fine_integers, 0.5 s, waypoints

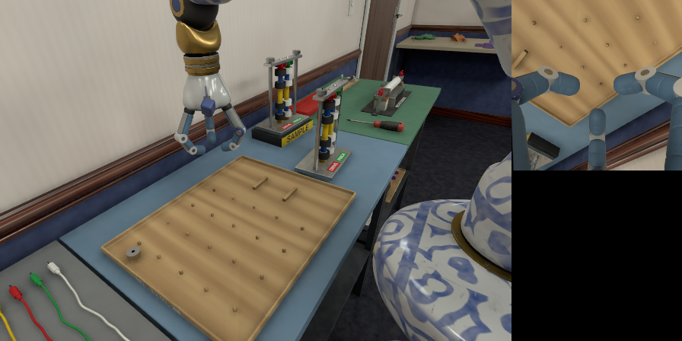R 557 73 957, -1 0 -100, 96 27 -1, 37, tips 0 -26 132, 23 13 133, -22 14 132. Base. Camera 184 442 1220, 50 -69 -52, -82 -57 -4
55697,7277,95745,-18922,-24966,38,3674,0,-2638,13239,2322,1285,13252,-2233,1369,13239,0,0,0

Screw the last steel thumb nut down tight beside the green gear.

58352,14895,91664,-10774,-29420,7,3649,0,-2677,13288,2316,1265,13264,-2250,1441,13242,-11,-9,0
